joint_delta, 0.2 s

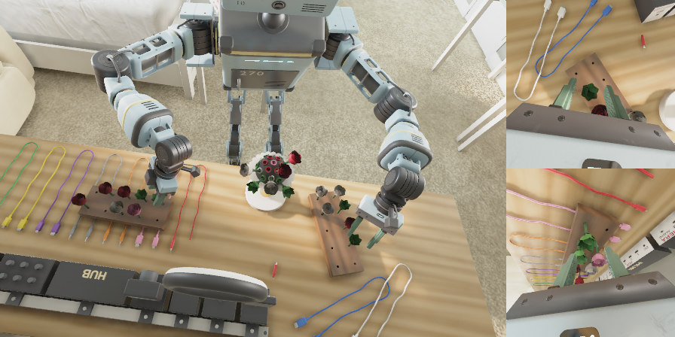R joints 133 45 -106 90 -107 92 -68, 602 -368 122, 17 -42 -89, 92 38 -1, 51. L joints 116 30 -76 54 86 -67 -17, 757 245 134, 42 -28 -87, -62 -79 -5, 51. Torso joints 350. Base. Camera 961 -135 880, -51 8 -86, 5 100 7

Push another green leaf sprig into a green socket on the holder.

R484502495505490488510500 B500500500
